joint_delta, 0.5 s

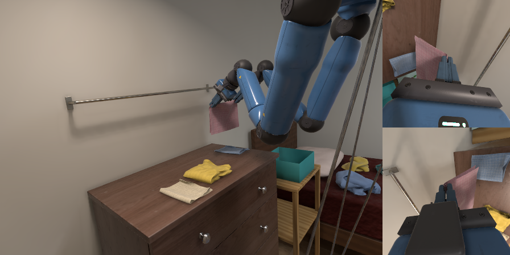R joints 4 14 133 3 -98 88, 578 -243 473, 76 -1 -65, -65 0 -76, 8. L joints -38 24 115 -28 -95 -66, 579 -43 474, 77 0 -64, 64 0 77, 2. Torso joints 811. Base. Camera -78 763 558, 70 -69 -18, -71 -70 -10

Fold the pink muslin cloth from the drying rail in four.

R500504500500497500497 L500502500499498499502 T488 B500500500
